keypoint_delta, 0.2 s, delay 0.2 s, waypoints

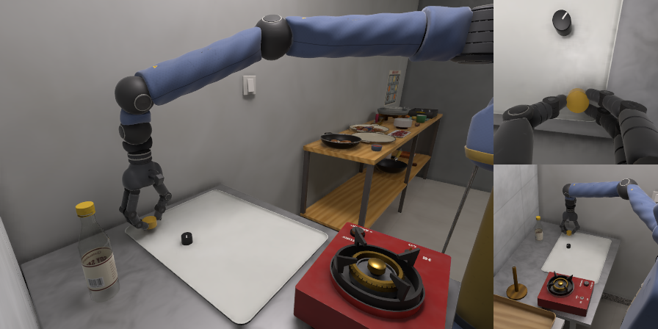R -290 400 665, 0 100 1, -63 1 -77, 29, tips 0 -26 175, 15 26 177, -15 26 177. Base. Camera 446, 0 33 94, 100 1 0

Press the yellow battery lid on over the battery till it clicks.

R591481479487501491515501508t500524490i500480493m500481493 B500500500
